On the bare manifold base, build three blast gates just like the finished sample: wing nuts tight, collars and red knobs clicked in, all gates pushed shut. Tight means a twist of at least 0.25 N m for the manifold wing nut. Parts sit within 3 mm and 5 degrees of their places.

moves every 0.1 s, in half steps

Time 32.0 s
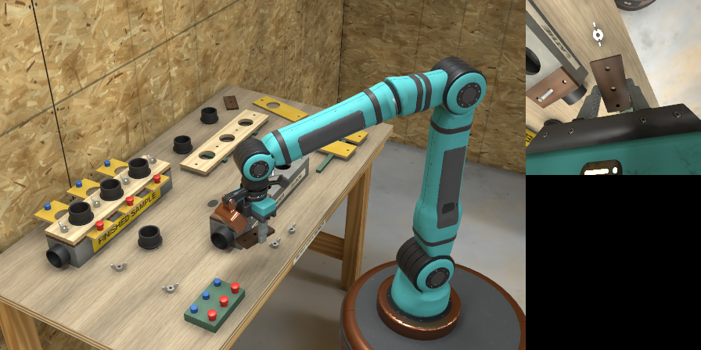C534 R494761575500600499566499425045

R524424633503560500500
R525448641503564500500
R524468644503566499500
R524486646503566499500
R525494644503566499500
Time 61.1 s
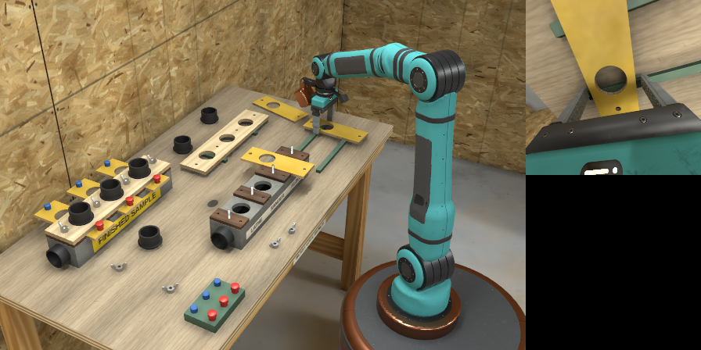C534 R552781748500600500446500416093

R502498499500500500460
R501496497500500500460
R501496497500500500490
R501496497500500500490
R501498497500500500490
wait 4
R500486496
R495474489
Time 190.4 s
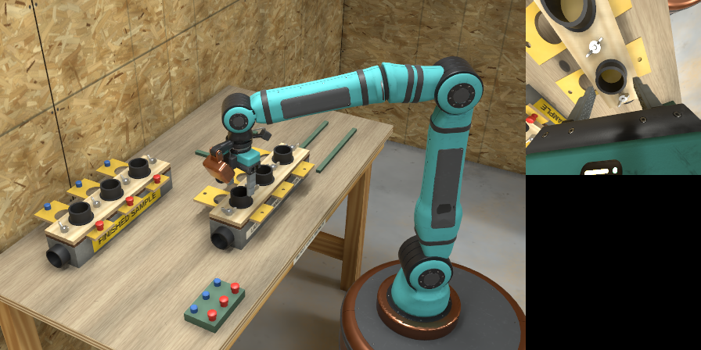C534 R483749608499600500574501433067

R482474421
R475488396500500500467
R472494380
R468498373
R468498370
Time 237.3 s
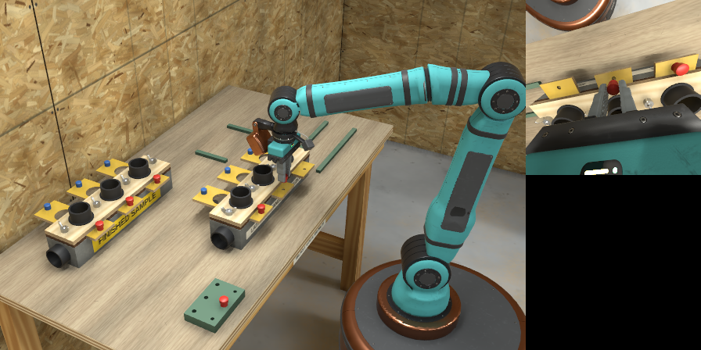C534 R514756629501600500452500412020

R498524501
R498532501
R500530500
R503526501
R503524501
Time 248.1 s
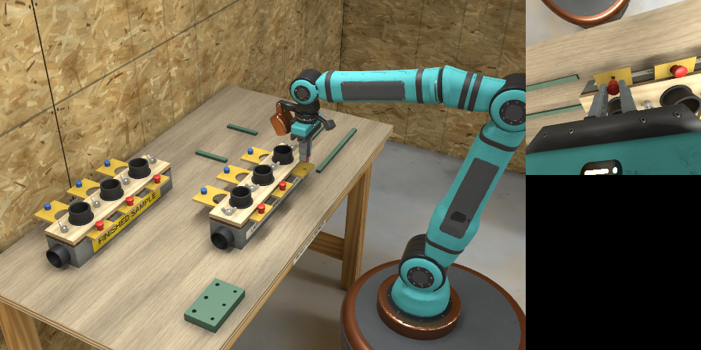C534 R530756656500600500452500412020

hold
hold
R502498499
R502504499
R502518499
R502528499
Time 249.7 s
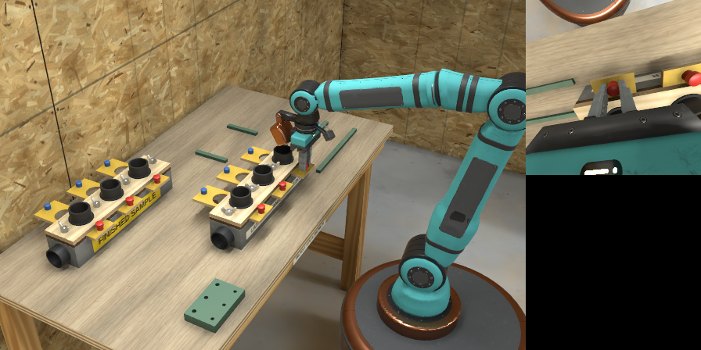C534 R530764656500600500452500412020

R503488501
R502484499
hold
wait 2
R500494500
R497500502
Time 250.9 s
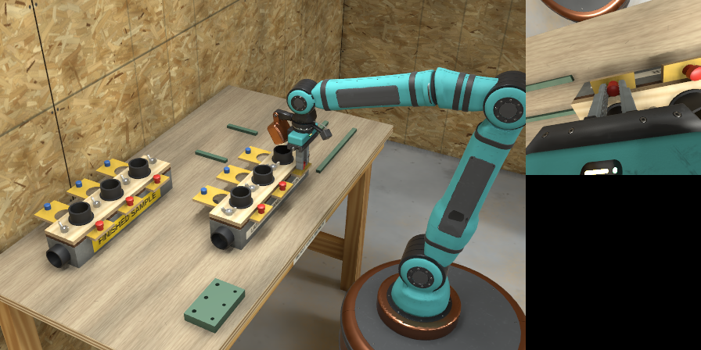C534 R528764657500600500452500412020

hold
hold
hold
R500500500499500498510
hold
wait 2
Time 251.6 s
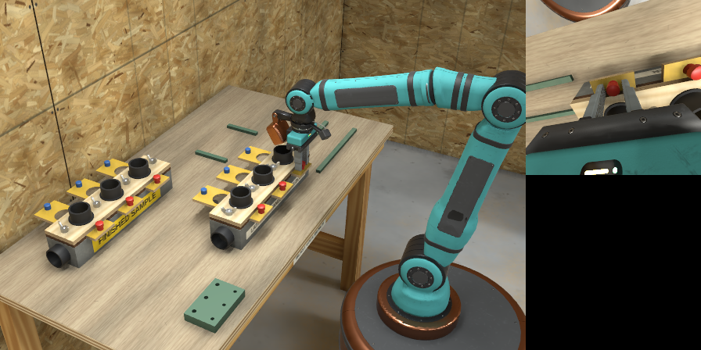C534 R528764657501600500452500412030

R502496499
R502488499
R502476499
R503456498
R505434497
R516410491
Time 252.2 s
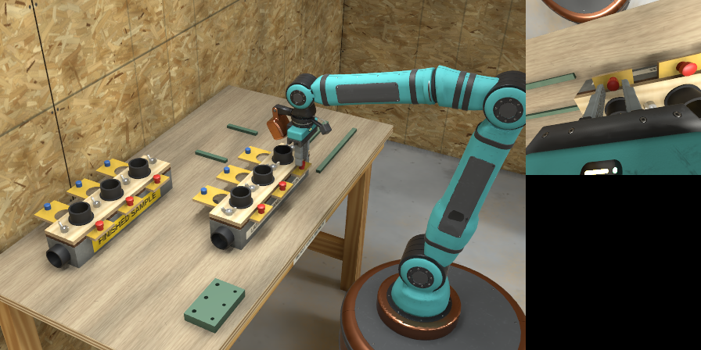C534 R528758657501600500452500412030

R528394484
R537384480
R537384480500500500529
R526394485
R514408492
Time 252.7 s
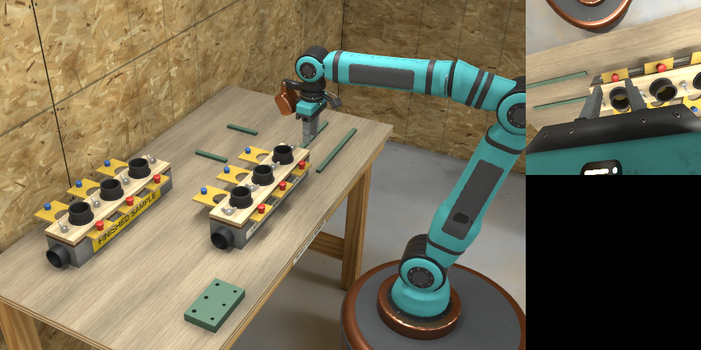C534 R534735654500600500451500413051

R505434497
R502458499
hold
hold
hold
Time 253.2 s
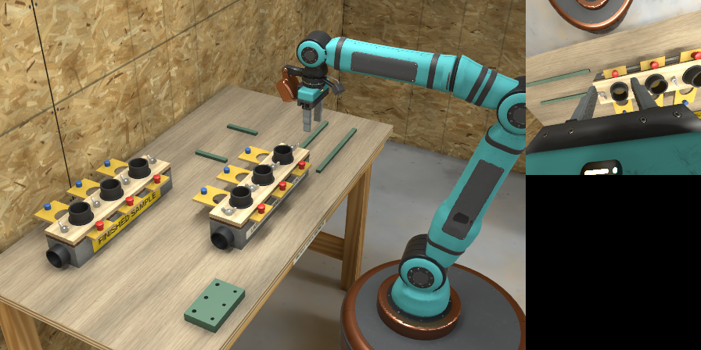C534 R534726654500600500451500413059

hold
hold
hold
hold
hold
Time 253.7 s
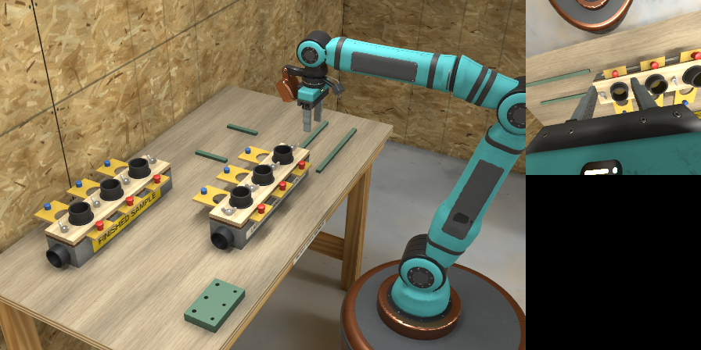C534 R534726654501600500451500413059

hold
hold
hold
hold
hold
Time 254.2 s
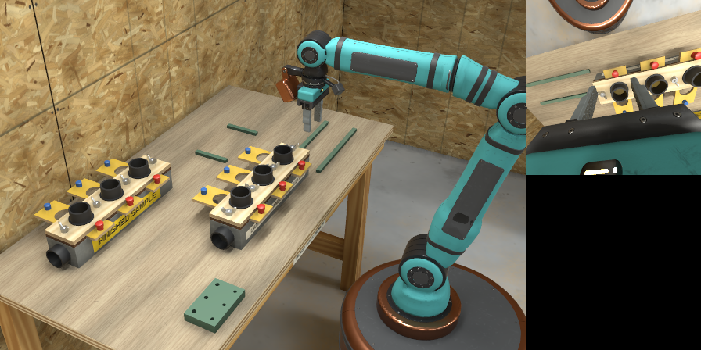C534 R534726654501600500451500413059

done
